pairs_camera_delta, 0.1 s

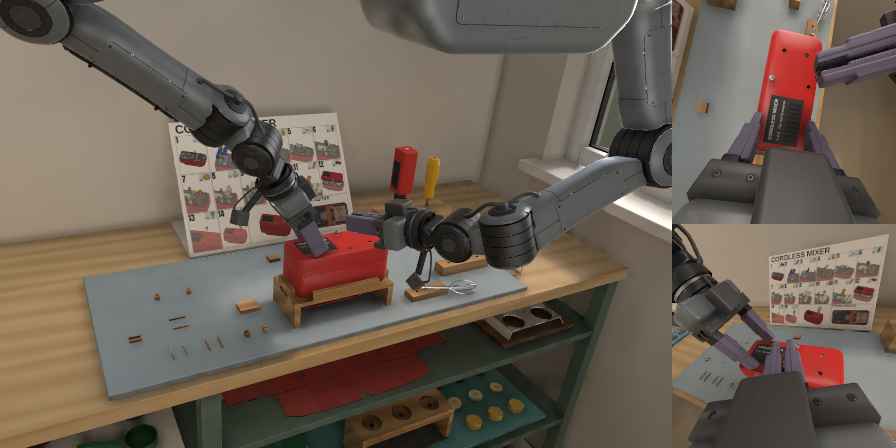R 35 -4 1013, -76 -10 64, 64 -29 71, 8. L -46 27 1023, 38 70 60, 46 42 -78, 60. Base. Camera 642, 7 -89 -44

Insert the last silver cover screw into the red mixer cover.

R: position x=-2 y=+9 z=+2 rotation rx=+1.0 ry=+6.2 rz=+4.2 grip=-8 | L: position x=+0 y=+2 z=+1 rotation rx=+0.0 ry=+0.0 rz=+0.1 | base forward=+0 left=+0 turn_left=+0.0
